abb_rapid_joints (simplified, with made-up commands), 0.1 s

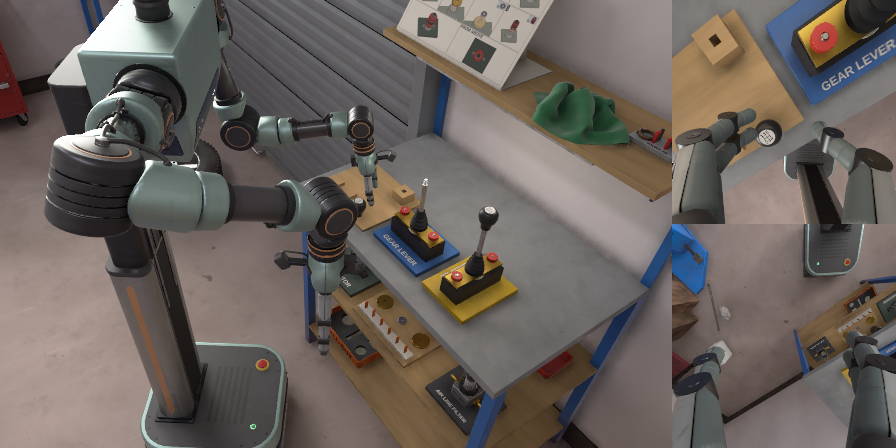R joints -17 112 121 -80 64 122, 394 -408 380, 0 0 -100, 0 100 0, 126, tips 0 -75 146, 12 74 147, -12 74 147. L joints 7 0 94 0 -90 89, 495 236 121, 17 0 -99, -1 -100 0, 59, tips 0 38 146, 12 -38 147, -12 -37 147. Torso joints 941. Base. Camera 419 -1028 1152, -1 74 -68, 100 3 2
T_ROB_R: MoveAbsJ [-16.8,112.2,121.3,-79.8,64.2,122.3], v10, fine, tool0;
T_ROB_R: g_MoveTo 126.1;
T_ROB_R: Set_thumb [0.0,-74.9,145.6];
T_ROB_R: Set_index [11.5,73.7,146.7];
T_ROB_R: Set_middle [-11.5,73.7,146.7];
T_ROB_L: MoveAbsJ [6.6,-0.1,93.5,-0.1,-90.2,89.3], v10, fine, tool0;
T_ROB_L: g_MoveTo 58.8;
T_ROB_L: Set_thumb [0.0,38.3,145.6];
T_ROB_L: Set_index [11.5,-37.7,147.1];
T_ROB_L: Set_middle [-11.5,-37.3,146.9];
Set_torso [941.3];
Set_base [0.0,0.0,0.0];

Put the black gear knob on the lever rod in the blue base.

T_ROB_R: MoveAbsJ [-16.6,111.9,121.4,-80.1,64.5,122.3], v20, fine, tool0;
T_ROB_R: Set_index [11.5,73.6,146.8];
T_ROB_R: Set_middle [-11.5,73.6,146.8];
T_ROB_L: MoveAbsJ [8.7,2.7,90.4,2.5,-98.1,94.8], v200, fine, tool0;
T_ROB_L: g_MoveTo 59.9;
T_ROB_L: Set_thumb [0.0,38.6,145.7];
T_ROB_L: Set_index [11.5,-38.1,147.1];
T_ROB_L: Set_middle [-11.5,-37.9,146.8];
Set_base [-0.1,0.0,0.0];
